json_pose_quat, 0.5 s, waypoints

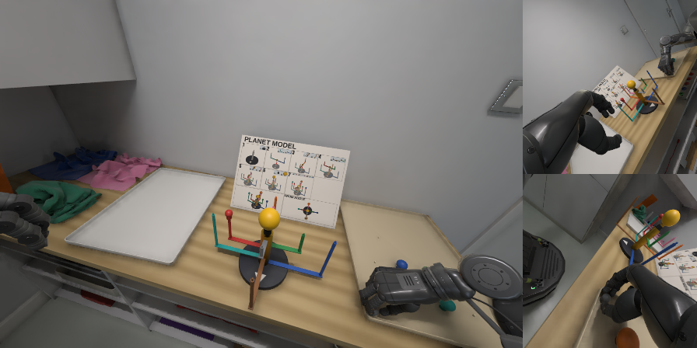R 217 -397 790, 4 5 -100, 56 82 7, 17, tips 15 31 124, 24 62 126, 6 63 125, -10 40 66, -21 39 59. L 374 168 1079, 16 -39 -91, -33 84 -42, 42, tips 15 -18 124, 24 -75 125, 6 -75 125, -10 -40 66, -22 -39 59. Base. Head -23 23. Camera 169 -36 1274, 77 -36 -53, -38 -92 7
{"right": {"position": [0.217, -0.397, 0.790], "rotation": [0.013, 0.296, 0.955, 0.031], "gripper": 0.017, "thumb": [0.015, 0.031, 0.124], "index": [0.024, 0.062, 0.126], "middle": [0.006, 0.063, 0.125], "ring": [-0.010, 0.040, 0.066], "little": [-0.021, 0.039, 0.059]}, "left": {"position": [0.374, 0.168, 1.079], "rotation": [0.042, -0.183, 0.959, -0.213], "gripper": 0.042, "thumb": [0.015, -0.018, 0.124], "index": [0.024, -0.075, 0.125], "middle": [0.006, -0.075, 0.125], "ring": [-0.010, -0.040, 0.066], "little": [-0.022, -0.039, 0.059]}, "base": [0.000, 0.000, 0.000], "head": [-0.398, 0.399]}

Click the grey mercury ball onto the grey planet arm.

{"right": {"rotation": [0.011, 0.301, 0.953, 0.030], "gripper": 0.000, "thumb": [0.016, 0.043, 0.122], "index": [0.023, 0.053, 0.124], "middle": [0.006, 0.056, 0.124], "ring": [-0.010, 0.040, 0.064], "little": [-0.021, 0.039, 0.057]}, "left": {"rotation": [0.042, -0.186, 0.959, -0.211], "index": [0.023, -0.076, 0.126], "middle": [0.006, -0.076, 0.125], "ring": [-0.010, -0.040, 0.065], "little": [-0.021, -0.039, 0.059]}, "base": [0.000, 0.000, 0.001]}
